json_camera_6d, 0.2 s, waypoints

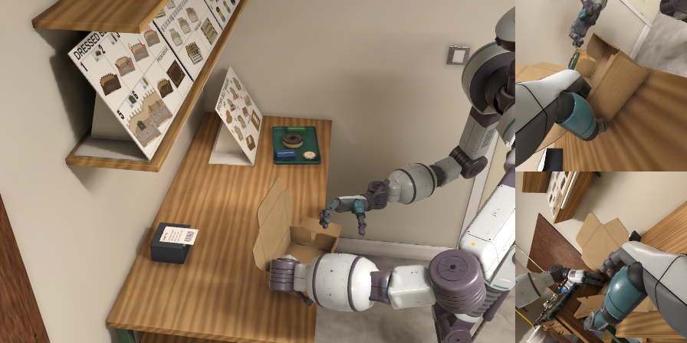R 291 182 1867, -19 64 -75, -96 -26 2, 100, tips 22 -2 153, 30 118 155, 6 118 154. L 57 351 1737, -38 57 73, -44 58 -69, 4, tips 21 -47 152, 30 -72 153, 6 -71 154. Base. Camera 2149, 0 -82 -57
{"right": {"position": [0.291, 0.182, 1.867], "rotation": [0.185, -0.723, -0.666, -0.964, -0.264, 0.018], "gripper": 0.100, "thumb": [0.022, -0.002, 0.153], "index": [0.030, 0.118, 0.155], "middle": [0.006, 0.118, 0.154]}, "left": {"position": [0.057, 0.351, 1.737], "rotation": [0.816, 0.577, -0.031, -0.437, 0.582, -0.686], "gripper": 0.004, "thumb": [0.021, -0.047, 0.152], "index": [0.030, -0.072, 0.153], "middle": [0.006, -0.071, 0.154]}, "base": [0.000, 0.000, 0.000]}

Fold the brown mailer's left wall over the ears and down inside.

{"right": {"position": [0.291, 0.182, 1.867], "rotation": [0.185, -0.723, -0.666, -0.964, -0.264, 0.018], "gripper": 0.100, "thumb": [0.021, -0.003, 0.153], "index": [0.030, 0.118, 0.155], "middle": [0.006, 0.118, 0.154]}, "left": {"position": [0.058, 0.350, 1.736], "rotation": [0.766, 0.641, 0.040, -0.461, 0.592, -0.661], "gripper": 0.000, "thumb": [0.023, -0.057, 0.149], "index": [0.030, -0.065, 0.151], "middle": [0.006, -0.065, 0.151]}, "base": [0.000, 0.000, 0.000]}
